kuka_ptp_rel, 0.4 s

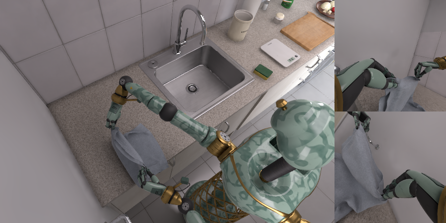R joints 126 54 -72 27 -89 98 76, 362 -526 1053, 28 4 -96, 83 49 26, 0, tips 12 35 106, 19 42 106, 3 41 106. L joints 75 -11 93 80 -2 23 -40, 356 -291 1060, -21 -93 -30, -89 30 -33, 0, tips 12 -34 106, 17 -43 106, 3 -42 106. Torso joints 684. Camera 453 -81 1867, -35 -39 -85, -80 60 5

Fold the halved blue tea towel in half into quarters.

R: PTP_REL {A1 0.76, A2 -1.58, A3 0.44, A4 1.65, A5 1.00, A6 -1.99, A7 3.79}
R: GRIP(0.4)
L: PTP_REL {A1 0.98, A2 -0.25, A3 1.27, A4 -2.02, A5 3.39, A6 -0.42, A7 2.20}
